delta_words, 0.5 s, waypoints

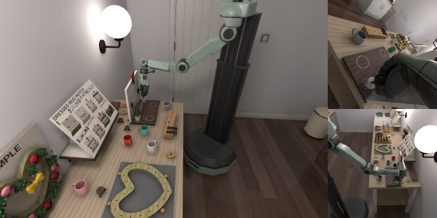R -184 785 1349, -26 96 -6, 25 1 -97, 31, tips 19 29 149, 31 78 151, 7 80 149, -14 51 67. Base. Camera 896, 0 58 81, 100 1 0

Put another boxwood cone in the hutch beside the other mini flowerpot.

R down 11 tipaway 0 close 15t502514497i499491497m500495498r500500500 B500500500
